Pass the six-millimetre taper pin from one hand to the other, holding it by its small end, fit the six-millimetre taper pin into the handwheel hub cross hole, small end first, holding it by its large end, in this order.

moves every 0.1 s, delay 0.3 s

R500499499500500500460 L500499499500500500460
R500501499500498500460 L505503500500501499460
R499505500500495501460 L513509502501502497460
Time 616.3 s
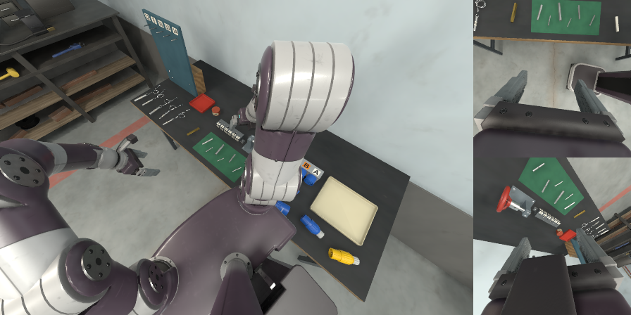C561 R508630358477590537403484480094e516530288 L410651327528590533565508425094e418549267

R497510502499491503473 L525516506502503494482
R495515503499487504500 L536524509502504491500
R494518504500485505500 L543528511502505490500
R493519504502484505500 L545529511502505491500
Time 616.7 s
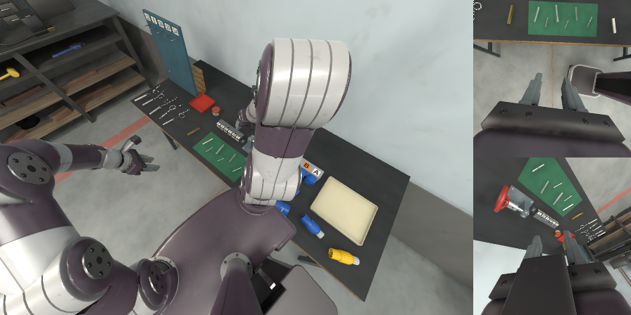C561 R507633359473590534406482473028e517531292 L416656328533588533563505423036e418551270

R494519504503483506500e509511533 L545529510502505491500
R494519504504483506500e510512535 L545529510503504492500
R494520504505483506500 L544529510503504493500
R494520503506484505500 L544529509503504493500
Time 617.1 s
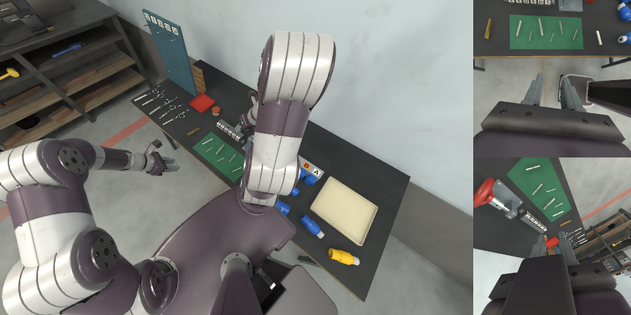C561 R504641361458587527417475450028e520535306 L435669333548582531558498418036e421562280

R494519503507484505500 L544529509503503493500
R494520503507483505500 L543529509503503494500
R494521503507483504500 L543529510504503494500
R494521503507483503500 L543530510504503494500
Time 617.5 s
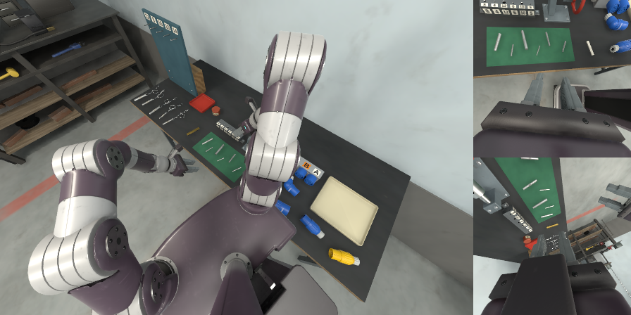C561 R501649363447581522432474431028e524540316 L452680336556577531553495415036e425572287

R494521503507484503500 L543530509505503495500
R494521503507484503500 L542530509505503495500
R495521503507484502500 L539530510506503495500
R495520502507485501500 L536530509507502495500
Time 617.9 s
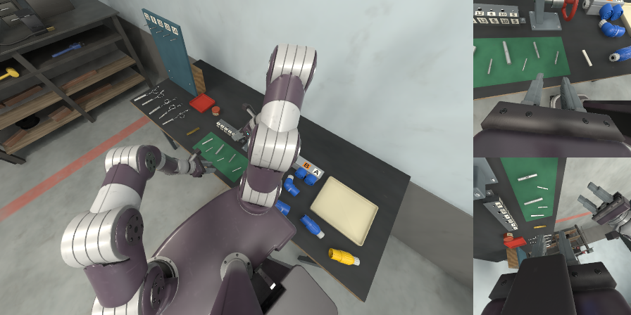C561 R498660366436575514457480412028e529553331 L474696341565570531547495412036e437592295

R495515501506488501500 L527524507506502495500
R497509500504492501500 L517516504505501496500
R499504500502496500500 L508509502504500498500
R500501499 L502502500502500499500
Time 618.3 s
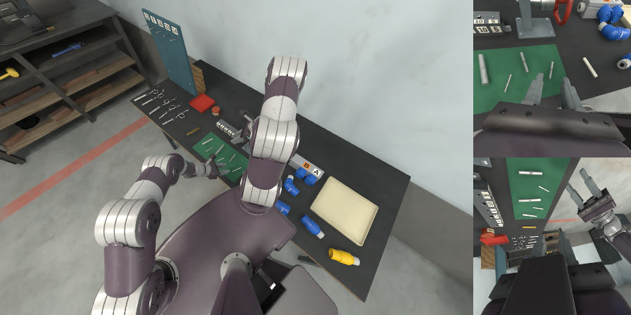C561 R496669367431573506479488403028e530563339 L489709345571562532543498410036e445610297

hold
hold
hold
hold
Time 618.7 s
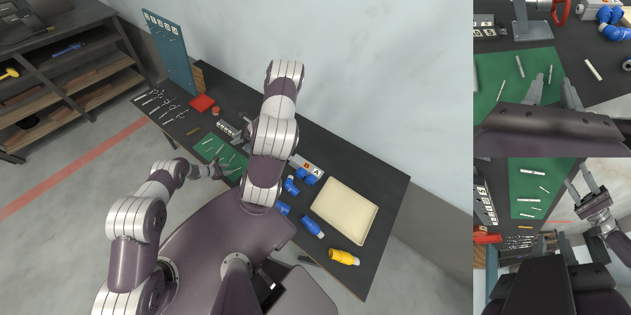C561 R496670368431572505482490402028e530564340 L491711346573560534542500409036e447614298

hold
R500498498 L500499498
hold
R500498498
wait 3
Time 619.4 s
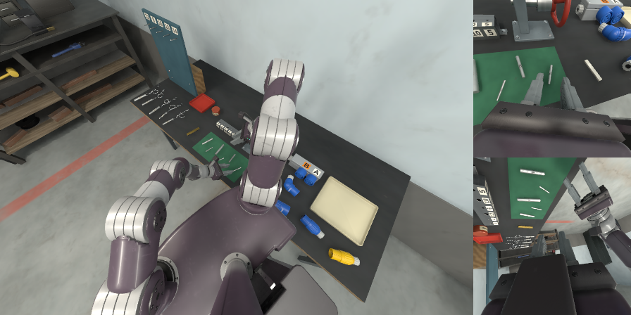C561 R496670368431572505482490402028e530564340 L491711346573560534543500410036e447614297

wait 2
L505506502500500500486
L510514505
L512517506
L512517506
L510515504
R499499498 L508511503501499500500
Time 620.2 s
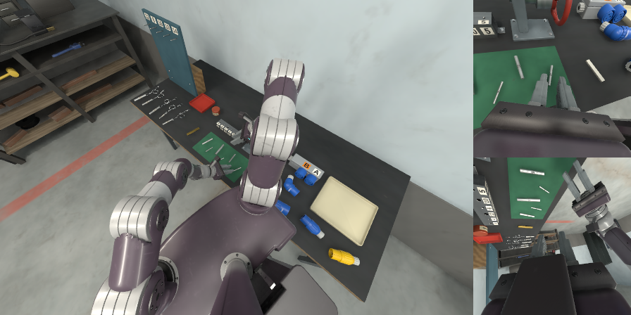C561 R496670368431572505482490402028e530564340 L493714347573560534542500409022e448618298

L505506501
L502503500
L500502499
L500501499
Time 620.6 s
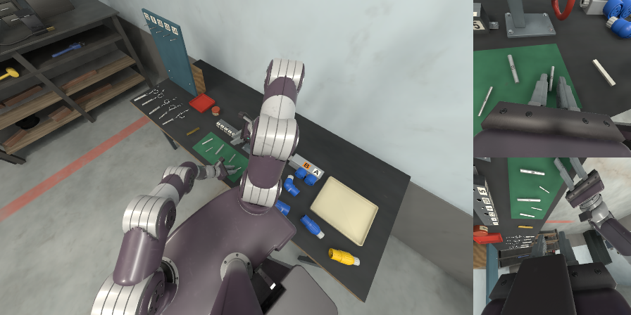C561 R496670368431572505482490402028e530564340 L498722350573560534543500410022e451626297

L500501499
hold
L500501499500500500478
hold
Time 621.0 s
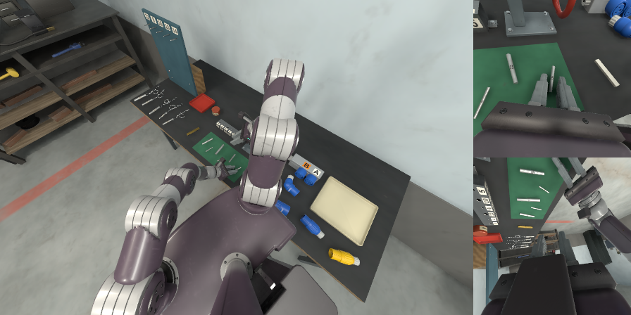C561 R496670368431572505482490402028e530564340 L499723350573559534543500410022e451628297

hold
hold
hold
hold
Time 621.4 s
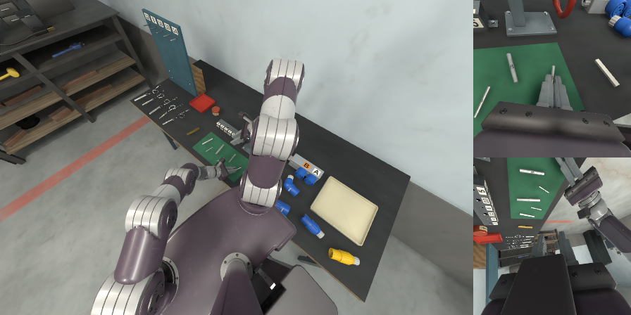C561 R496670368431572505482490402028e530564341 L498723350573559535543500410005e451628297

R503503499502497500494 L501495499
R506509500505494499500 L500487499
R511516501507490498500 L499477501501501500500
R515522502509487497500 L497471503502502500500
R518524502510486497500 L494469507503502500500
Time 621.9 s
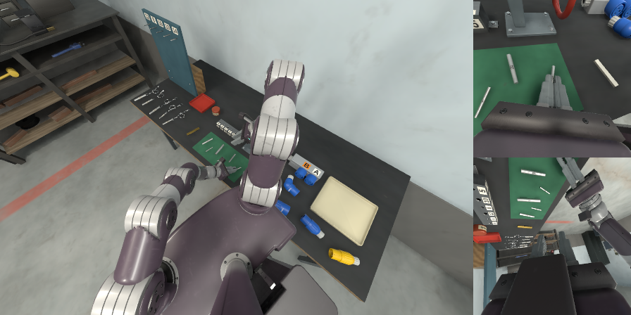C561 R497672368431573504486493401022e531566341 L498720350572559535543500410005e451625297

R518524502510485497500 L491469511505502500500
R515523501509484496500 L489472514506502501500
R511521501509485496500 L488475516506502501500
R505518499508486495500 L488476516506502501500
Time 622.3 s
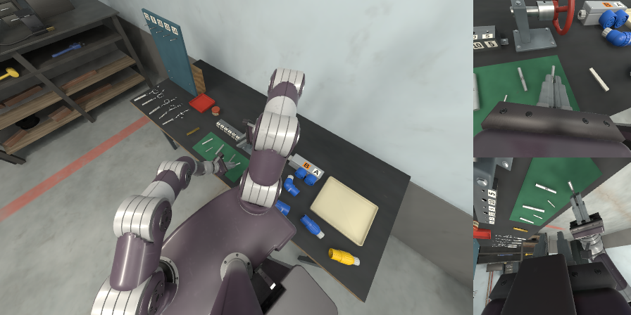C561 R503682369433575501505505400022e534573344 L496709353573558536541504409005e450616298

R500515497506487495500 L490477514506502501500
R497510497504490496500 L493482509504502501500
R496505497503494497500 L496488505503501500500
R498501497502497498500 L498494502
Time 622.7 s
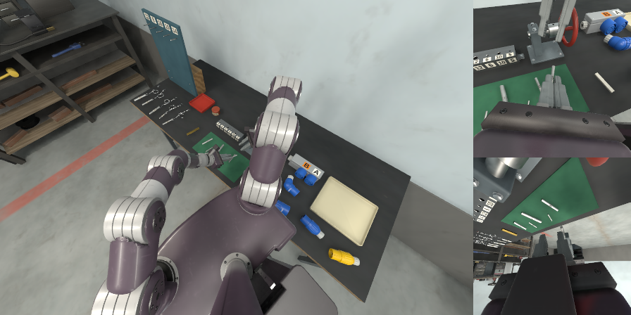C561 R507692369439579494531517406022e535581348 L491697361573556539538514409005e446608299

R499499498
hold
hold
hold
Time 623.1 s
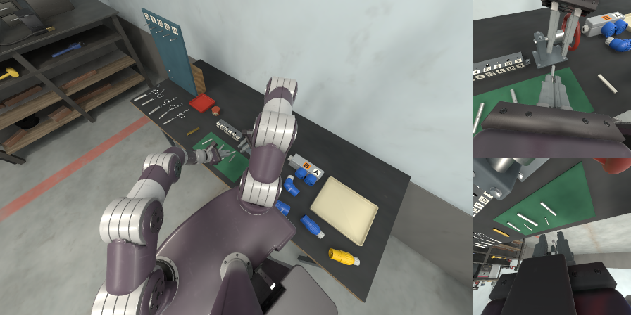C561 R506693369442581493537518409022e534582349 L490694363574555540537516409005e445606299

L500499498
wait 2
R494502497
R489505496
R487506495500500501500
R487505495
R489504495
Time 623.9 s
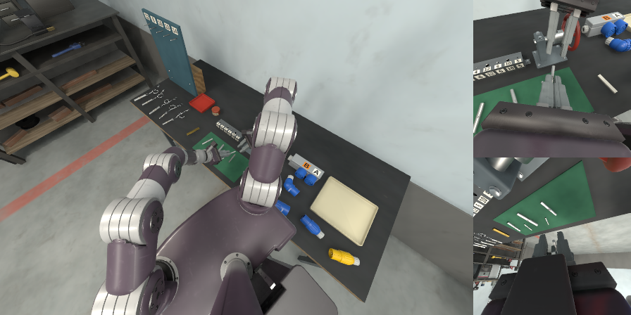C561 R505694369442581493537518409022e533582349 L490694363574555540537516409005e445606299

R492503496
R495502497
hold
hold
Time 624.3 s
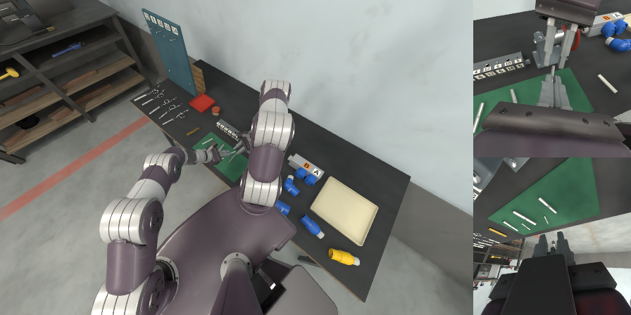C561 R500697367442581493537518409022e530584350 L490694363574555540537516409005e445606299

R500499499500500500478
hold
hold
hold
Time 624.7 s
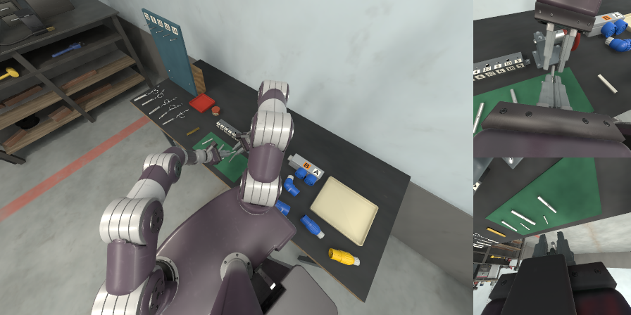C561 R498698367441581493537519409019e529585350 L490694363574555540537516409005e445606299

hold
hold
L500499499500500500523
hold
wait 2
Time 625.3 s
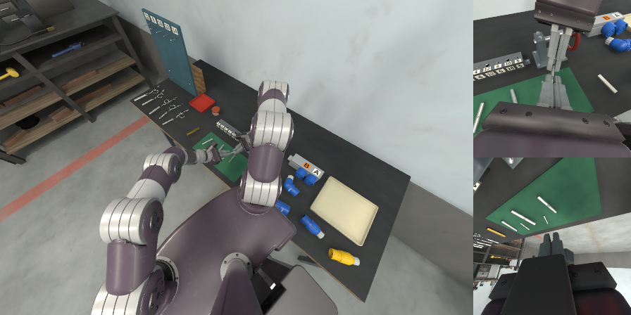C561 R498698367441581493537518409006e529585350 L490694363574555540537516409010e445606299

R501498499501499499500 L498498497
R504498500503499496500 L496498496498499500500
R508498502505499492500 L492497496496498500500
R512497505508498488500 L488496495495497499500
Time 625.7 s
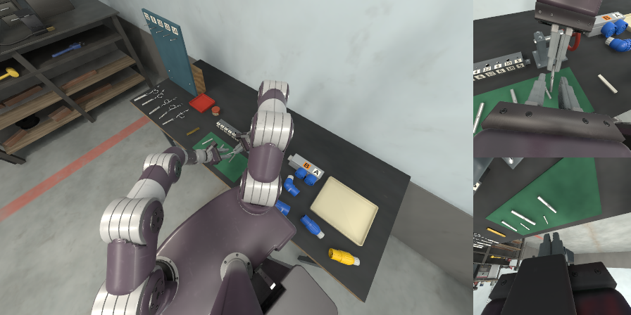C561 R499697367442581493538519409006e529585350 L490694362574555540537516409028e445606299

R515495506509498486500 L486497494494496498500
R516492507510498485500 L486497496494495498500
R517491506510498484500 L487498498494495498500
R518490507509498484500 L488499499494495498500
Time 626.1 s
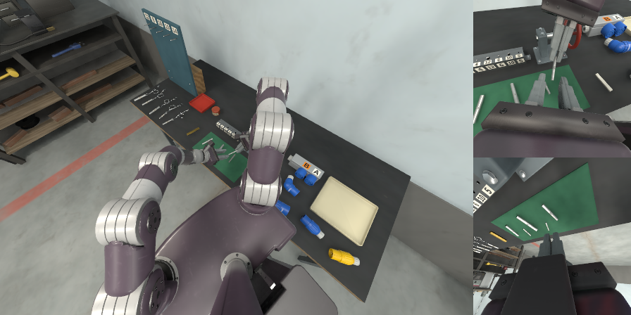C561 R503697369454589499542521412006e527581348 L486694361573557539541510409028e443604299

R519488508509498484500 L489500500494495498500
R519488507509498484500 L489500502495494498500
R518487507509498483500 L490501503495494498500
R518487507509498483500 L491501504495495497500
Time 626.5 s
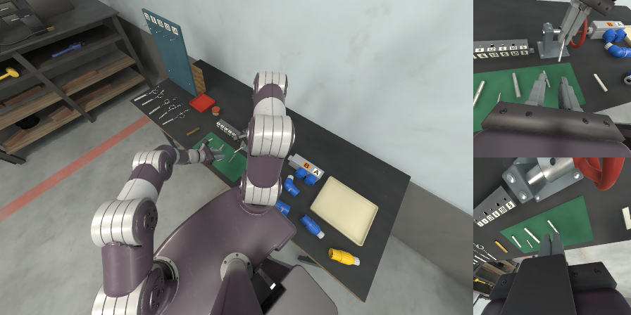C561 R512693373478597512551522417006e522572342 L480693361571558539549499413028e439602300

R518487508509498484500 L491502505495495497500
R518487507509498484500 L491503506495495498500
R518487506509498483500 L491502507495494498500
R518487507509498483500 L492502506495494497500
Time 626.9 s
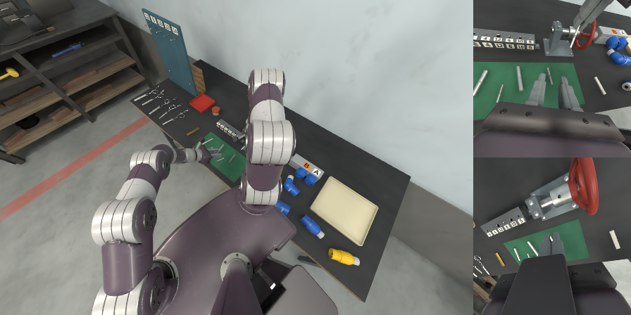C561 R521688376502597525559519421006e518567336 L476694364570559540556489418028e437604300

R517487507509498484500 L492502506495495497500
R516488506509497484500 L492503507495494497500
R515490506510497484500 L492503507495494498500
R514492506510498484500 L491502506496495498500
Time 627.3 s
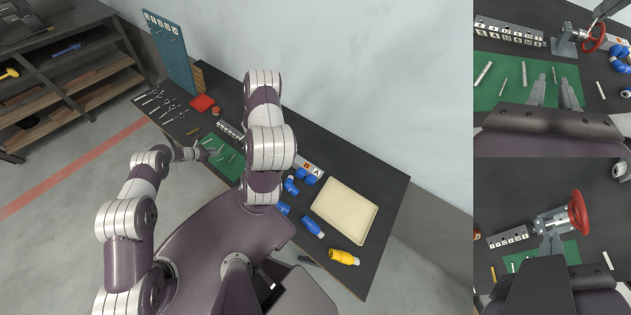C561 R529682380524590537565513426006e515566333 L472696367569559541562480424028e435606301

R512495505509497484500 L491502506496494497500
R509498504509497485500 L492502505495494497500
R506500503509497487500 L493501504495496498500
R504502501507496489500 L493501503497497498500
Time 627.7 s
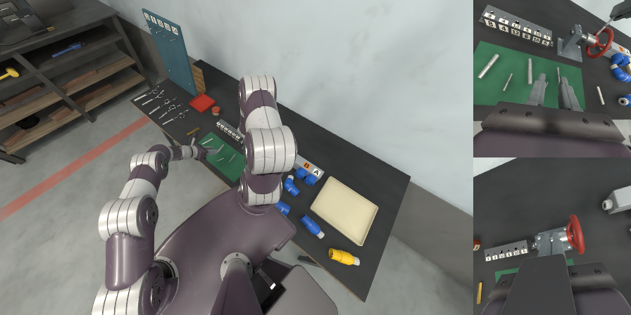C561 R535679383542576550571506430006e512570332 L468698371568560542567472431028e433610302

R502503500505497492500 L495500501498497499500
R501502499504498495500 L497499500
L498499500499499500500
R500500499
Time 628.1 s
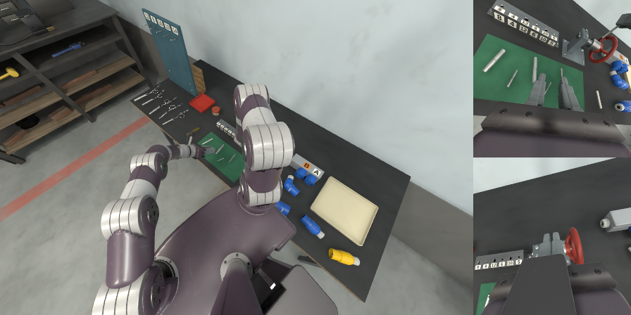C561 R538680384551563558575501434006e510575333 L466698372568560542569467436028e432611302

hold
hold
hold
hold
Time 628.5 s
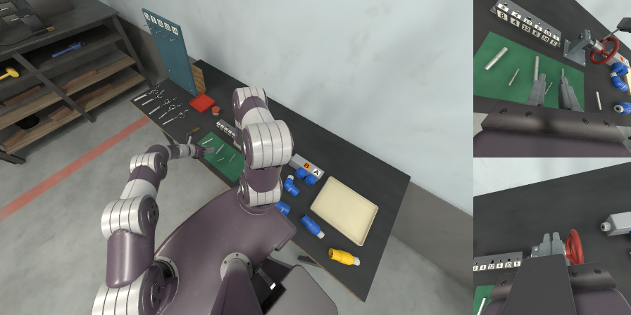C561 R538681384552560561576500435006e509579334 L465699373567561542570466438028e432611303

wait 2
R500500498499500501500
R502502499498500502500
R503503499497500503500
R503504499496500504500
R502504500496500504500
R502504500496500503500
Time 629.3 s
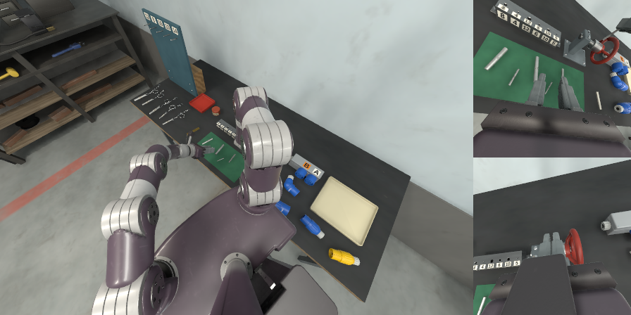C561 R538682384551562560576500435006e510578334 L465699373567561542570466438028e432611303

R502504500496500503500
R501503500
R500502499499500501500
R500501498
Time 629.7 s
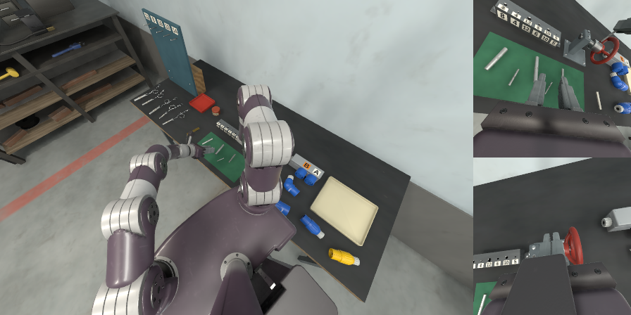C561 R539684384547569555576500435006e513577336 L465699373567561542570466438028e432611303

R500501499
hold
R501499499
R501499499
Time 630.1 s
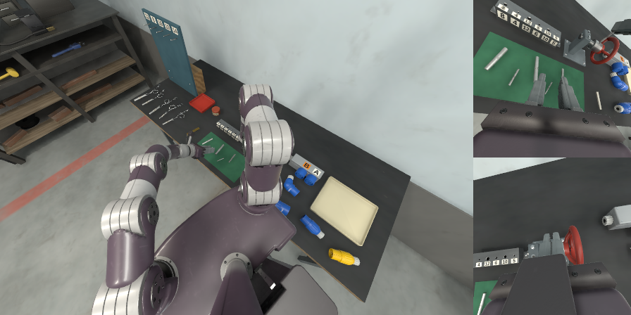C561 R539686385546571554576500435006e513578336 L465699373567561542570466438028e432611303

R500500499502500499500
R499500498503500497500
R498500497504500497500
R498501496504500497500
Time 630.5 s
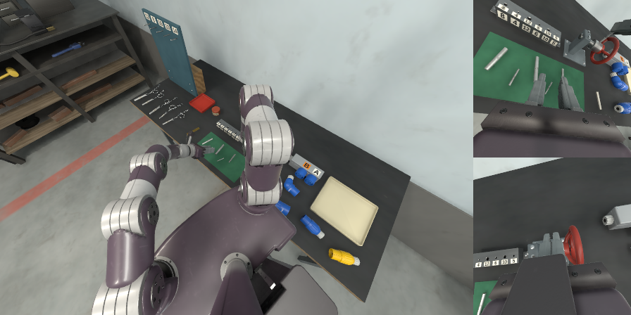C561 R540686385546571554576501435006e514579336 L465699373567561542570466438028e432611303

R498502496504500497500
R498502496503500497500
hold
hold
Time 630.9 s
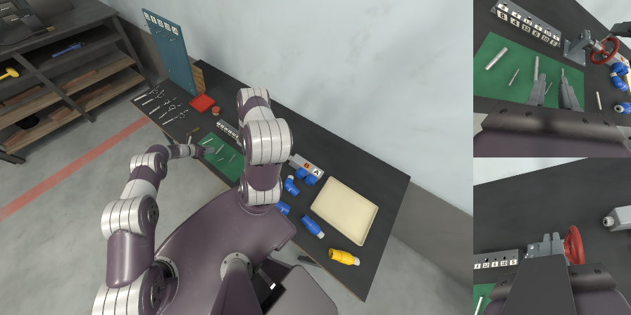C561 R539687384549566557576501435006e512581336 L465699373567561542570466438028e432611303

hold
R500504498
R500508498
R500510499
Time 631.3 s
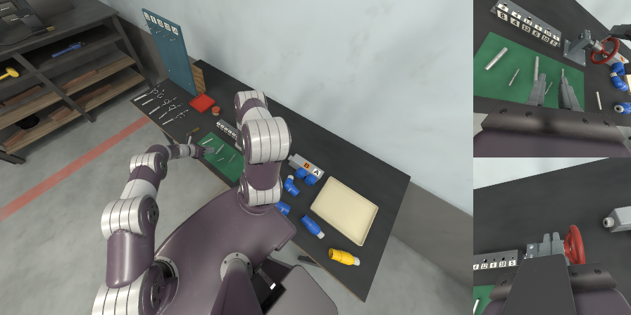C561 R539688384551563559576500435006e510583337 L465699373567561542570466438028e432611303

R500512498
R500512499
R500510499
R500508498
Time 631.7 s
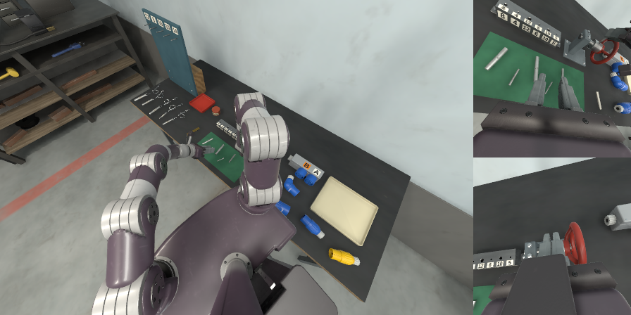C561 R539692384551563559576500435006e510586338 L465698373567561543570466438028e432611303

R501505498
R501504498
R501503498
R501503498
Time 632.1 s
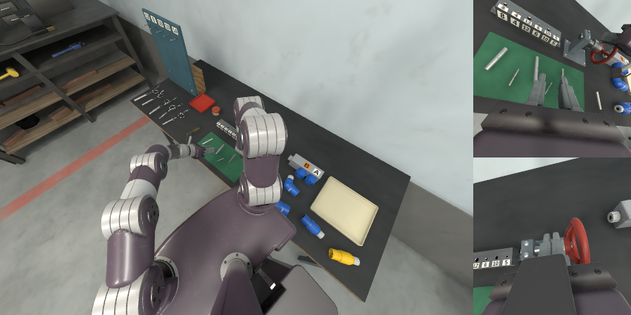C561 R539696384551563559576500435006e510591339 L465699373567561542570466438028e432611303

R501502498
R501503498
R501504498
hold
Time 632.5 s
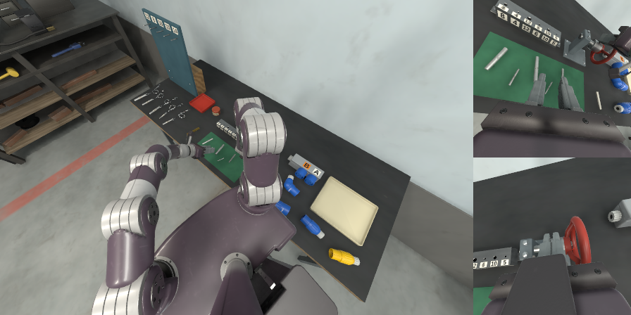C561 R539697384551563559576500435006e510592340 L465699373567561542570466438028e432611303

R501505498
hold
R501506498
hold
hold
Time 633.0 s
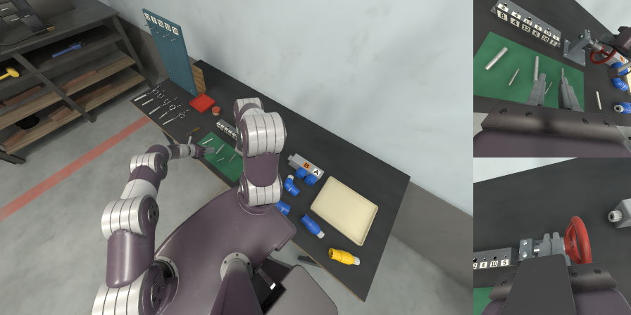C561 R539697384551562559576500435006e510593340 L465698373567561543570466438028e432612303

hold
R501503498
R501500498 L501499499
R501498498
R501496498500500501500
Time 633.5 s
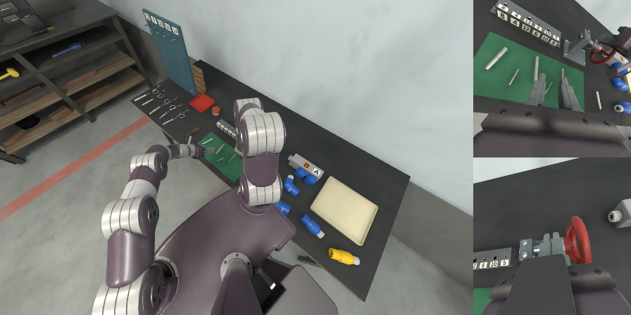C561 R539697384551562559576500435006e510593340 L465699373567561543570466438028e432612303

hold
hold
hold
L500499498
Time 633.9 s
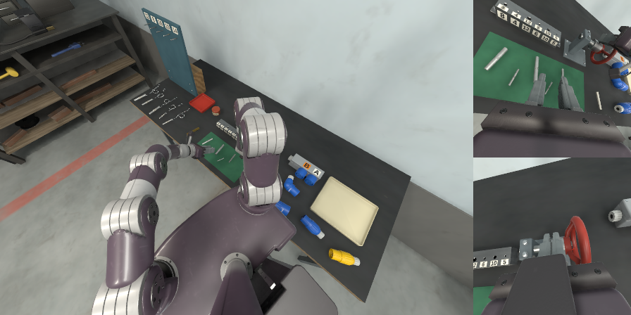C562 R539697383550563559576500435006e510592339 L465698373567561542570466438028e432611302

R501496498501500500507
R501497498
R501498498501501500510
R501498498501501500509
hold
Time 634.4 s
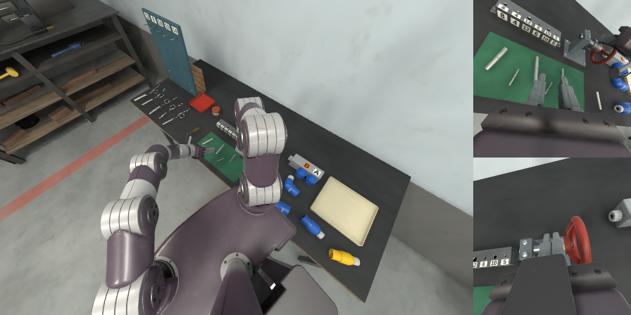C561 R539697383550563559576501435006e511592339 L466698373567561542570466438028e432611302

R499494499
R498489498
R498489498
R499492498
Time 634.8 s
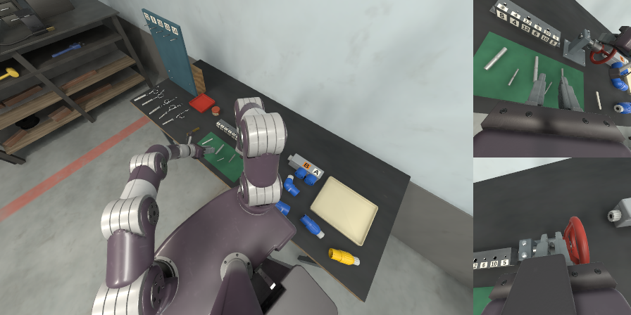C561 R539696383550563559576501435015e510591339 L465699373567561542570466438028e432611303

hold
hold
R500499499500500499485
hold
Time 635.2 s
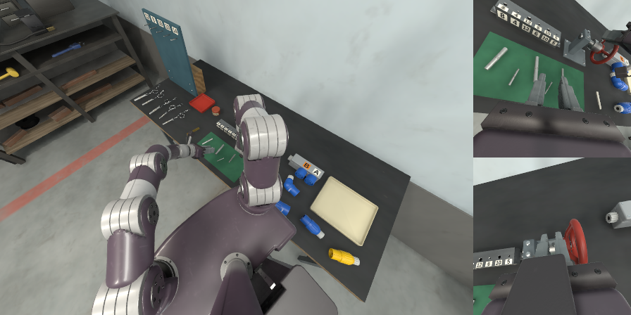C561 R538693383550563559576501435015e510588338 L465698373567561542570466438028e432611303

R500498498500500500500
hold
hold
R500501499
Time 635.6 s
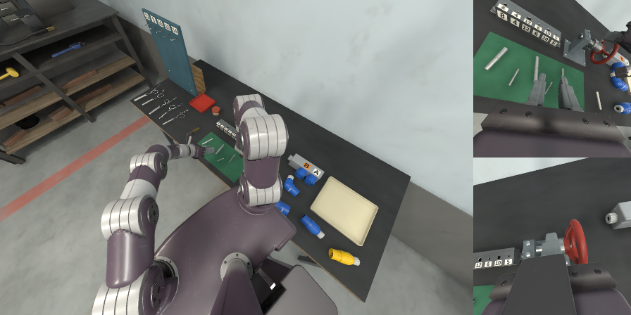C561 R538693383551563559576500435000e510588338 L465699373567561542570466438028e432611303

R500502499
R500502499
R500502498
R499504498
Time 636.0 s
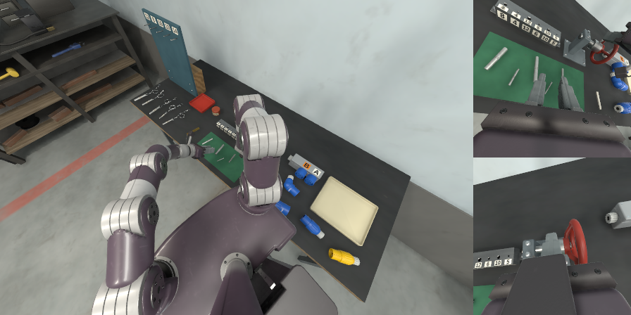C561 R538693383551563559576500435000e510588338 L465698373567561542570466438028e432611303

R499506497
R500508497
R500510497
R500511497
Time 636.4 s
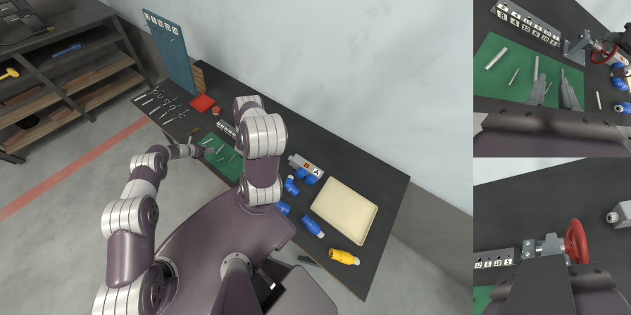C561 R538694384551562560576501434000e509590340 L465698373567561543570466438028e432611303

R501512496
hold
hold
R501505497
